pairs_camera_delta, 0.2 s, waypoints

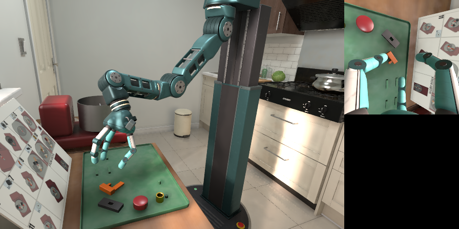R -197 137 613, -30 95 -13, -95 -30 -2, 74, tips 0 -45 153, 39 23 153, -39 23 152. Base. Camera 445, 4 -95 -31

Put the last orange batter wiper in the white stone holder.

position x=-1 y=+20 z=+6 thumb thumb_x=+0 thumb_y=+0 thumb_z=+0 index index_x=+0 index_y=+0 index_z=+0 middle middle_x=+0 middle_y=-1 middle_z=+0 | base forward=+0 left=+0 turn_left=+0.0
